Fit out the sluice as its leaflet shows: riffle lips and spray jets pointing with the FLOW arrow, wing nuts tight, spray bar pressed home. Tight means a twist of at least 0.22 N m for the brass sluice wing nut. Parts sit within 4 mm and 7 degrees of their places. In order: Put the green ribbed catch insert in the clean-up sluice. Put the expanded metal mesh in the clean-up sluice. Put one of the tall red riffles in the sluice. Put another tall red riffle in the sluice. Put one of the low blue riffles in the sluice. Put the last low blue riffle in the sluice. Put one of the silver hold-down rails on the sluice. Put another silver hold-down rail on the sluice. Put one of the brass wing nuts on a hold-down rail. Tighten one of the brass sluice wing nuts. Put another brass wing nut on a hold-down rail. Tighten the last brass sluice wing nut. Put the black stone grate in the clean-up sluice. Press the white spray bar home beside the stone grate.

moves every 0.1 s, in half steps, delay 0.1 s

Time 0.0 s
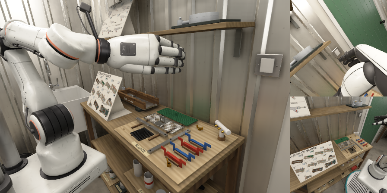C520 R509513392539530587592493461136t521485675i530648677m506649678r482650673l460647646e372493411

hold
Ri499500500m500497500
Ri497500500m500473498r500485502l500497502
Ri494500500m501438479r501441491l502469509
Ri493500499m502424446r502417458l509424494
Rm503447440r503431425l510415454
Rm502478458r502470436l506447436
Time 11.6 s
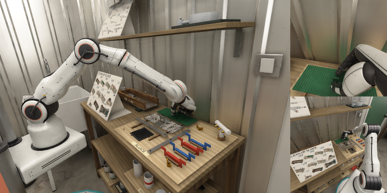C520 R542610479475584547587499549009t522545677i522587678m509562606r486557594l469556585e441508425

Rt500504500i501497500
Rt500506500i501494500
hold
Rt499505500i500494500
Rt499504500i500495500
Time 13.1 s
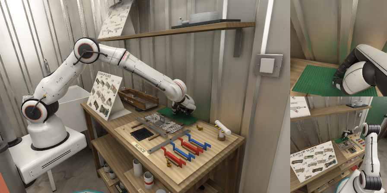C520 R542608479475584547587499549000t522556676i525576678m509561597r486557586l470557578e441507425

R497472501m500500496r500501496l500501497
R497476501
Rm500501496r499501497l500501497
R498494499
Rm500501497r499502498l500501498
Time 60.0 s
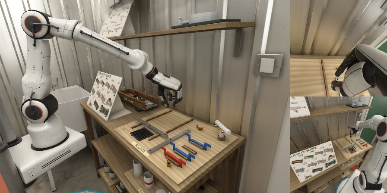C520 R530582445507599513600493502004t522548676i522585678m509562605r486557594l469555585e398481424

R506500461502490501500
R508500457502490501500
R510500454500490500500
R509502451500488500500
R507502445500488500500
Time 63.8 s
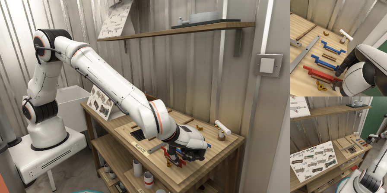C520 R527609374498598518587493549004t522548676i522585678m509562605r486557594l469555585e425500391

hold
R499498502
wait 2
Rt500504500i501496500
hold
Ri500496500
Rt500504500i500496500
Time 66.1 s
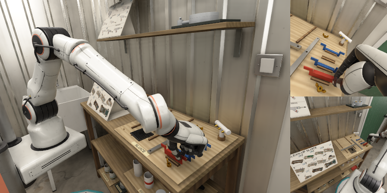C520 R527604374498598518587493549000t522557676i523576678m509562593r486559582l469558575e423499392

Rm500501497r500501497l500501498
Rm500502498r499502498
hold
hold
R497484510
R496468525499504502500
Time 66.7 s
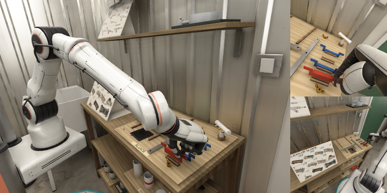C520 R527602375498598518587493549000t522557676i523576678m509564590r485560580l469559573e423498393

R495456549497510501500
R494452569497512501500
R494448587497516501500
R492450597497520501500
R486456598495520502500
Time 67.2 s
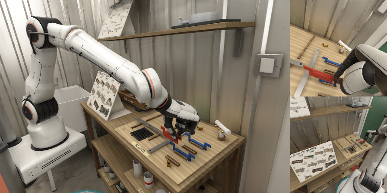C520 R526589394500599516593495536000t522557676i523576678m509564590r485560580l469559573e411487406

R484466595495520502500
R482474589497520501500
R482482580497520501500
R483486570498518499500
R483488561498516499500
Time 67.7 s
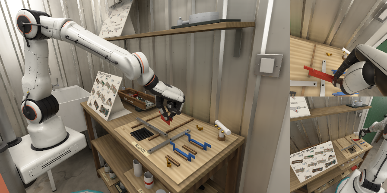C520 R522583416502599513598496518000t522557676i523575678m509564590r485560580l469559573e396480418

R484490555499514502500
R486492549499512502500
R488494546498512499500
R487494543498512499500
R486496540499510502500
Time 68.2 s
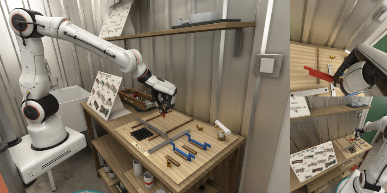C520 R518581430503599511600496505000t522557676i523575678m509564590r485560580l469559573e388478422

R487496538499510502500
R488496537500510500500
R489496535498510499500
R490498533497508501500
R490498533500508500500
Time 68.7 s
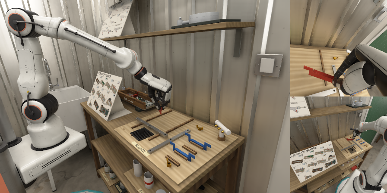C520 R515581440504599510600497496000t522557676i523575678m509564590r485560580l469559573e384478423

R489496535500510500500
R489496535500510500500
R488498537498510499500
R488500537497512501500
R486498542499512502500
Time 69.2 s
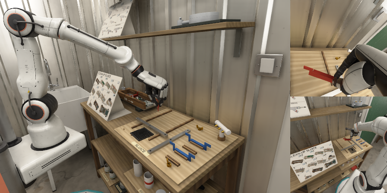C520 R512580449505600508599496486000t522557676i523575678m509564590r485560580l469559573e382478424

R486498545500512500500
R484498550498514499500
R483498556498516499500
R480498566498520499500
R476498575500522500500
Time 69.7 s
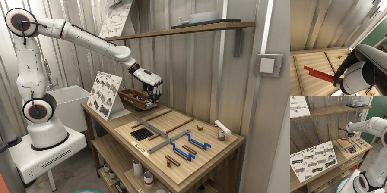C520 R507580464507600506596495471000t522557676i523575678m509564590r485560580l469559573e382478426

R470500590498526499500
R468500598497528501500
R468500605497530501500
R465502605500530500500
R461504608500530500500
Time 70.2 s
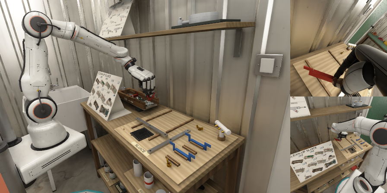C520 R499580490510599503584493446000t522557676i523575678m509564590r485560580l469559573e390480437

R460502607500528500500
R460504607500528500500
R459504605500526500500
R457504604500526500500
R454506600500524500500
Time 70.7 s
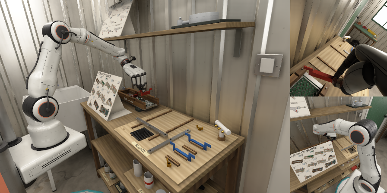C520 R487580519513599499566490426000t522557676i523576678m509564590r485560580l469559573e398489459

R450508600502522501500
R444508597502520501500
R445510591502518501500
R450514582502514501500
R461522563502512501500
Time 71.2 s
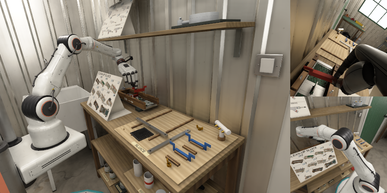C520 R473583544515599496551489415000t522557676i523575678m509564590r485560580l469559573e400503480

R471526544502508501500
R487526521
R496520504
R502508496
R502502496
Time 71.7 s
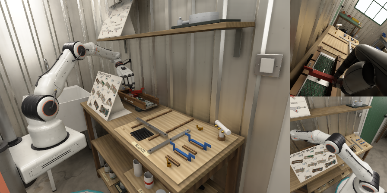C520 R469588551515599496548489413000t522557676i523575678m509564590r485560580l469559573e400509486

Rt503517494
hold
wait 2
R500498496
R501498494
hold
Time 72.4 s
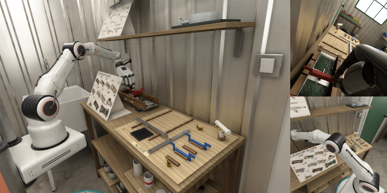C520 R469588550514599496548490413000t522557676i523575678m509564590r485560580l469559573e400509485

hold
R499498497500502500500
hold
hold
R498502499503498499500
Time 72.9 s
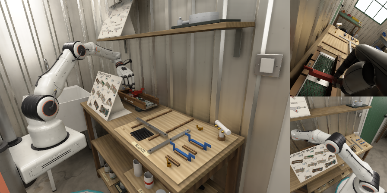C520 R469588550514599496547490413000t522557676i523575678m509564590r485560580l469559573e400509485

R496508500
R496510498
R501510498
R503510499
R503508499
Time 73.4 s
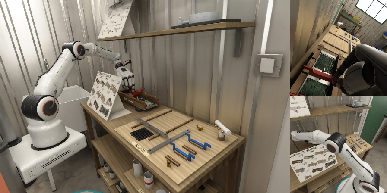C520 R469591551515599497548490413000t522557676i523575678m509564590r485560580l469559573e400509485

R501508498501500498500
R499512497504500496500
R494520495507498490500
R493522492509498487500
R496518494507500490500
